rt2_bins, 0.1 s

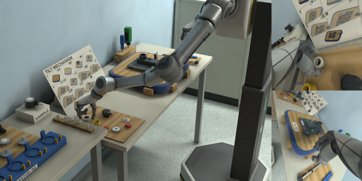R 404 -258 179, 1 0 -100, 76 65 1, 26, tips 15 29 134, 26 71 135, 6 72 135, -11 43 71. L 611 628 30, 0 0 -100, -90 -43 0, 32, tips 13 -17 134, 16 -84 135, 7 -47 80, -11 -43 71. Base. Camera -458 1999 1116, 43 -77 -48, -87 -49 0

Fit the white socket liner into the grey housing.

0 130 125 125 128 128 133 187 128 128 128 128 129 128 128 128 128 128 128 128 128 128 129 128 128 128 192 128 127 128 128 129 128 128 128 128 128 128 128 128 128 128
